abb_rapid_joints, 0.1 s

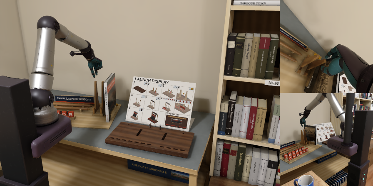R joints -18 34 -14 83 6 26 -9, 677 93 289, 3 -13 -99, 98 21 0, 19, tips 15 23 124, 15 71 126, 6 43 75, -10 41 66, -21 39 59. Torso joints 796. Base. Camera -788 -826 802, 86 35 -36, 38 -93 -1
MoveAbsJ [-18.4,34.2,-13.6,82.7,6.2,26.3,-9.5], vmax, fine, tool0;
g_MoveTo 19.2;
Set_thumb [14.9,22.8,124.2];
Set_index [15.2,70.7,125.6];
Set_middle [6.3,43.4,74.5];
Set_ring [-9.8,40.5,65.9];
Set_little [-20.8,39.1,59.3];
Set_torso [795.8];
Set_base [0.0,0.0,0.0];

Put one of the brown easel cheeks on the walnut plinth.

MoveAbsJ [-19.8,40.9,-13.7,77.1,5.0,25.3,-8.9], vmax, fine, tool0;
g_MoveTo 21.3;
Set_thumb [14.4,21.5,124.3];
Set_index [14.8,72.0,125.8];
Set_middle [6.1,43.2,74.4];
Set_ring [-9.8,40.6,66.5];
Set_little [-21.3,39.1,60.1];
